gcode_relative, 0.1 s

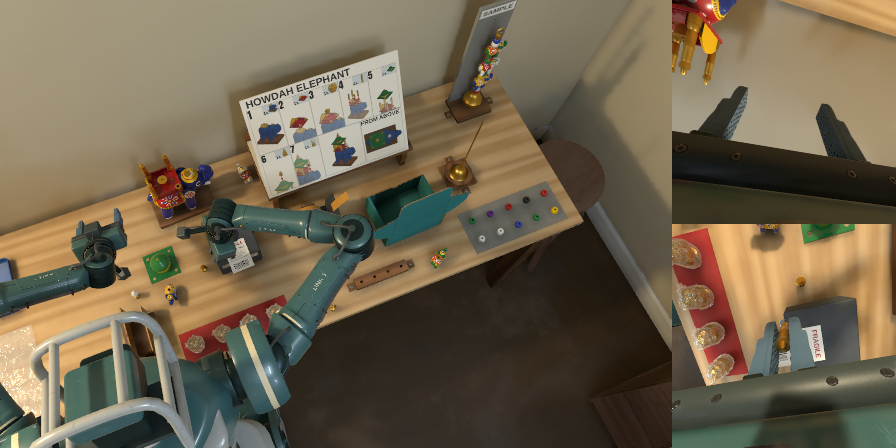R 393 -205 919, -1 26 -96, 100 0 -1, 12. L 553 15 1008, 84 -4 -54, 4 100 -2, 76. Base. Camera -159 -259 2325, 33 -17 -93, -42 -91 2

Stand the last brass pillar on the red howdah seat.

T1 G91 G1 X0.0 Y0.0 Z0.0 A0.0 B0.0 C0.0 S6.6
M100 (base) 1.3 6.3 0.7
